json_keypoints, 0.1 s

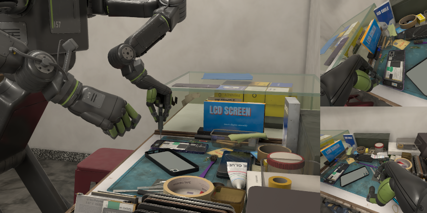R 370 -243 135, 0 65 -76, 100 0 0, 16, tips 17 25 107, 17 69 108, 6 44 74, -10 40 66, -21 39 59. L 369 68 86, 7 -4 -100, -78 -63 -3, 2, tips 17 -34 124, 16 -56 126, 6 -45 62, -10 -44 55, -20 -38 54. Base. Camera 690 -953 349, -29 93 -21, 95 30 -1
{"right": {"points": [369.4, -320.5, 227.1, 351.7, -243.0, 135.4, 387.7, -243.1, 135.4], "thumb": [17.2, 25.3, 106.5], "index": [17.2, 68.7, 107.6], "middle": [6.4, 43.8, 74.0], "ring": [-9.6, 40.0, 66.1], "little": [-21.1, 39.1, 59.4]}, "left": {"points": [361.0, 72.8, 205.3, 360.9, 61.6, 85.3, 377.6, 75.1, 86.0], "thumb": [17.3, -34.0, 124.0], "index": [16.1, -55.8, 125.7], "middle": [6.5, -45.3, 62.0], "ring": [-10.0, -43.7, 55.5], "little": [-20.4, -38.3, 54.4]}, "base": [0.0, 0.0, 0.000]}

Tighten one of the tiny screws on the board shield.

{"right": {"points": [369.8, -320.7, 226.9, 351.9, -243.2, 135.2, 388.2, -243.3, 135.3], "thumb": [17.4, 24.7, 106.6], "index": [17.4, 69.2, 107.7], "middle": [6.4, 43.7, 73.3], "little": [-21.4, 39.5, 59.0]}, "left": {"points": [361.0, 73.2, 204.4, 360.5, 62.5, 84.5, 377.0, 73.9, 85.1], "thumb": [18.1, -52.1, 118.0], "index": [20.1, -36.5, 117.5], "middle": [6.5, -45.3, 61.9], "ring": [-10.2, -43.8, 55.2], "little": [-19.8, -38.3, 54.5]}}
